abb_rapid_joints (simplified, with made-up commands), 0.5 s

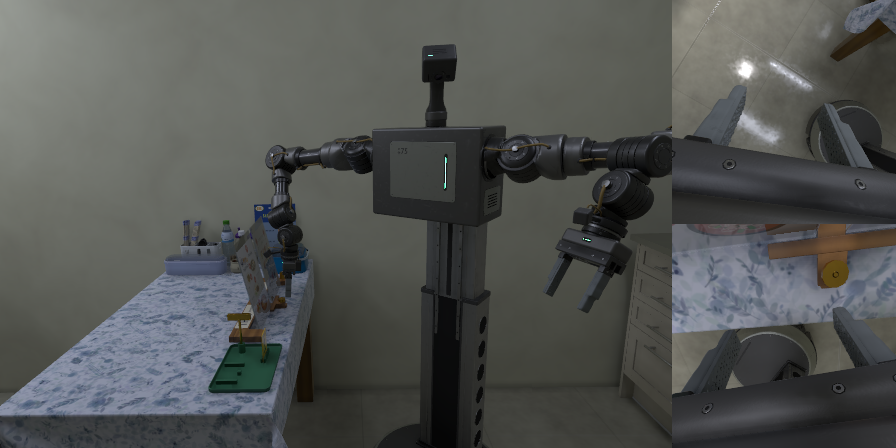R joints 49 89 -112 119 -26 -30 147, 201 -521 96, 8 -4 -100, -70 -72 -3, 90. L joints 30 95 -27 125 -59 4 -87, 423 469 381, 43 -27 -86, -52 -85 0, 70. Torso joints 901. Base. Camera 1266 643 705, -74 -64 -23, -65 76 -3
T_ROB_R: MoveAbsJ [49.2,89.1,-112.0,119.4,-26.0,-29.8,147.3], v10, fine, tool0;
T_ROB_R: g_MoveTo 89.6;
T_ROB_L: MoveAbsJ [29.6,95.2,-27.3,124.7,-58.8,4.3,-86.8], v10, fine, tool0;
T_ROB_L: g_MoveTo 70.0;
Set_torso [901.0];
Set_base [0.0,0.0,0.0];

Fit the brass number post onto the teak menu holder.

T_ROB_R: MoveAbsJ [54.8,82.8,-105.5,126.9,-40.3,-34.5,139.3], v200, fine, tool0;
T_ROB_R: g_MoveTo 90.0;
T_ROB_L: MoveAbsJ [29.6,95.0,-27.2,124.6,-59.0,4.3,-86.8], v10, fine, tool0;
